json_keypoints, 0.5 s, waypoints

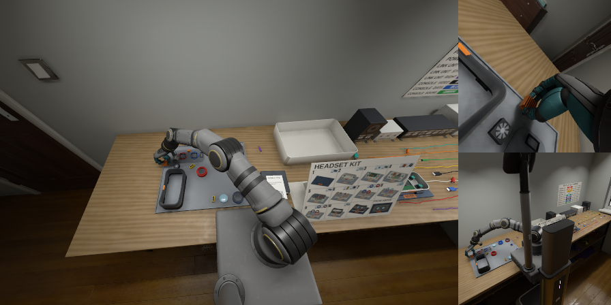R 469 447 833, 0 0 -100, 0 100 0, 21, tips 13 23 104, 17 56 105, 3 56 105. Base. Head -5 55. Camera 12 154 1537, 57 -5 -82, -9 -100 0
{"arm": {"points": [468.9, 447.0, 953.0, 469.2, 426.8, 832.9, 469.3, 467.7, 833.0], "thumb": [12.8, 22.9, 104.2], "index": [17.3, 56.3, 105.4], "middle": [3.3, 56.5, 105.3]}, "base": [0.0, 0.0, 0.000], "head": [-0.089, 0.960]}

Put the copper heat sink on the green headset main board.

{"arm": {"points": [430.9, 406.5, 1032.0, 431.2, 393.5, 912.0, 431.2, 419.7, 912.0], "thumb": [13.8, 38.0, 99.7], "index": [17.0, 45.5, 102.4], "middle": [3.6, 50.0, 103.2]}, "base": [0.1, 0.3, 0.000]}
